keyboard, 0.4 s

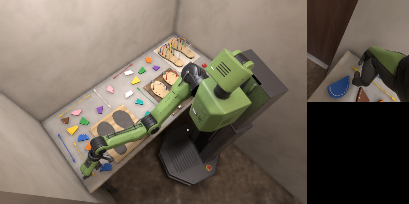R -303 1066 177, 1 100 1, -70 2 -71, 13, tips 17 26 106, 17 66 108, 6 44 73, -10 40 65. Base. Camera 1105, 1 87 49, 100 -1 0

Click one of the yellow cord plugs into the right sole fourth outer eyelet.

> a3 f3 s3 q2 j2 x3 thumb -1 0 0 index -1 -2 -1 middle 1 0 0 ring 0 0 -1
